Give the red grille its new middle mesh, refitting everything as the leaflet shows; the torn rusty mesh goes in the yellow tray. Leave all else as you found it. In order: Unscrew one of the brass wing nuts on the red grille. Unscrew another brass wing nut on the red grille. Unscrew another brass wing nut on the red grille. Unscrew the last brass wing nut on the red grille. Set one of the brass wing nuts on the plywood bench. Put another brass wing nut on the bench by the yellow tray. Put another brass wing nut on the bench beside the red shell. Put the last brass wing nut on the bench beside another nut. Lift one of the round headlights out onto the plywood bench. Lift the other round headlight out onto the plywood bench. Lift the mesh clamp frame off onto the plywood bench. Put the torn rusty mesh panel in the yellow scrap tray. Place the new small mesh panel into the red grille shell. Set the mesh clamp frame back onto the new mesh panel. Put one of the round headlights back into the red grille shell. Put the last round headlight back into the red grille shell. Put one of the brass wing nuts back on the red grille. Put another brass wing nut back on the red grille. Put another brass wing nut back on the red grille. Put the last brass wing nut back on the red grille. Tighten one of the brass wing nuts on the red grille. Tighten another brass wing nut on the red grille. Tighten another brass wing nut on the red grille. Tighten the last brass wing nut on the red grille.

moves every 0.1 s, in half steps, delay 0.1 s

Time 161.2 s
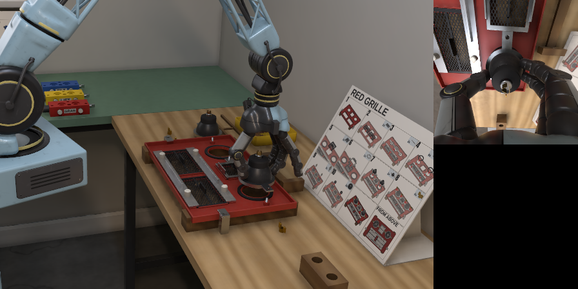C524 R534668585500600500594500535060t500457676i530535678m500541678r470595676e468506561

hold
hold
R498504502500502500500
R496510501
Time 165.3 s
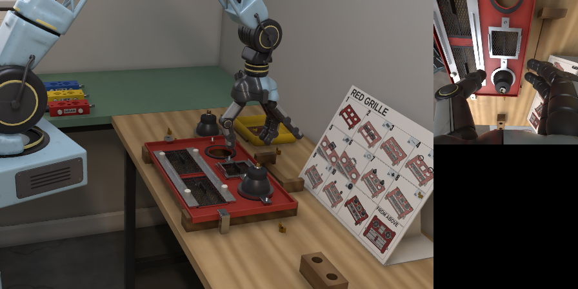C524 R527655607500600500594500535082t500447676i530551678m500551678r470625657e458501569

R473508605
R473506603
R473508603502498500500
R473508603
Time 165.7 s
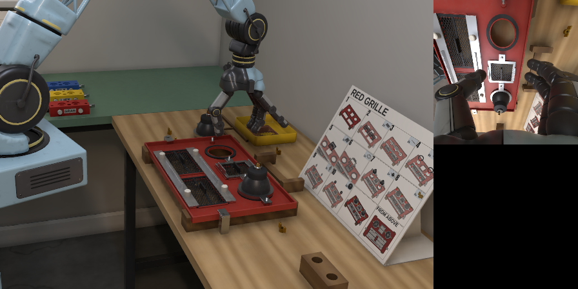C524 R520657630500600499594501534082t500446676i530551678m500551678r470625657e456505580

R473506605500498498500
R473506605
R473506603
R473508603
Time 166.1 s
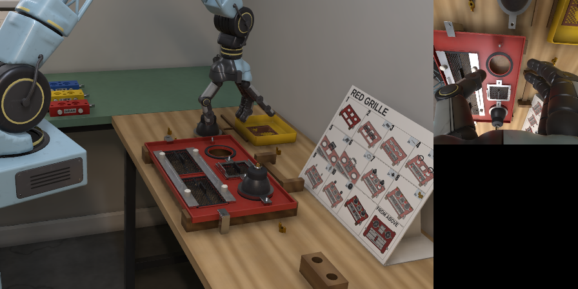C524 R514658653500600499593500536082t500446676i530551678m500551678r470625657e453510592

R473508603502498500500
R473506605
R474506599
R478506581
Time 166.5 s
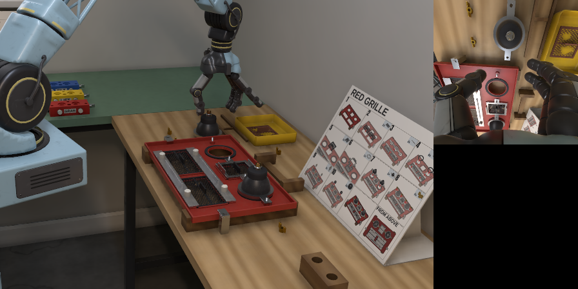C524 R507660675500600499593501536082t500446676i530551678m500551678r470625657e451518604

R484506560
R492502531
R498500510
hold
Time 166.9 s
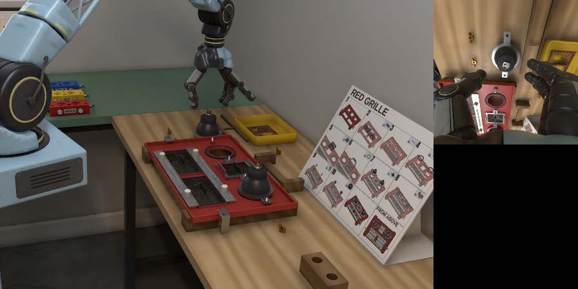C524 R503661689500600499593500536082t500446676i530551678m500551678r470625657e450524611

hold
R500522500
R500544498500502500500
R502562498
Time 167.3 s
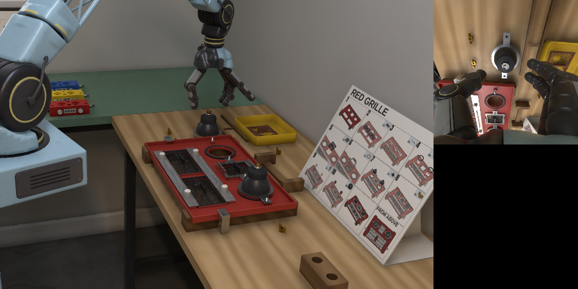C524 R503663689500600500593500536082t500446676i530551678m500551678r470625657e450524612

R500564500
R500556500
R500544500
R500530500
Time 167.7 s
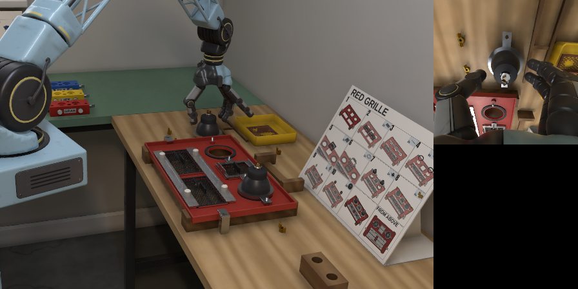C524 R503676689500600499593501536082t500446676i530551678m500551678r470625657e453531616

R500522500
R500512500
hold
hold
